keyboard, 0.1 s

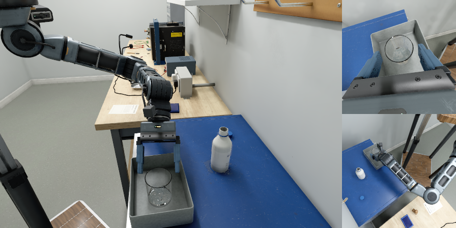R -43 392 397, 0 67 -75, -100 0 0, 86. Camera 484, -1 50 87, 100 3 0

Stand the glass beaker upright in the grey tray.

> r20 w7 z8
